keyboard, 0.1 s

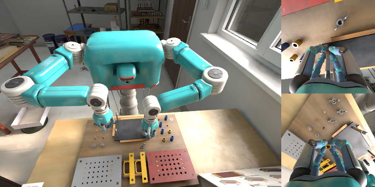R -168 547 364, -5 100 4, 99 5 12, 10, tips 0 -12 123, 12 0 122, 0 12 123, -12 0 123. L 49 629 376, 0 100 -1, -80 0 -60, 10, tips 0 12 123, 13 0 123, 0 -12 123, -11 0 123. Base. Camera 671, 0 67 74, 100 -1 0

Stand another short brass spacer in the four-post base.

R> d13 r5 s2 x10 L> x10
